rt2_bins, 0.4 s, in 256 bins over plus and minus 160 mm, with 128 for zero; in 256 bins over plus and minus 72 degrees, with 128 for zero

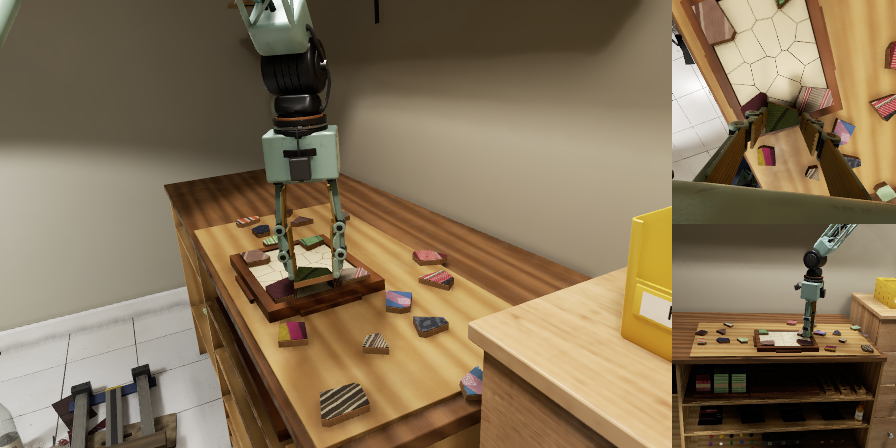R 498 555 883, 0 0 -100, 89 -46 0, 66. Base. Camera 229 -177 1230, 38 86 -33, 90 -42 -7

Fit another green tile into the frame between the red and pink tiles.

0 128 130 124 128 128 133 173 128 128 128
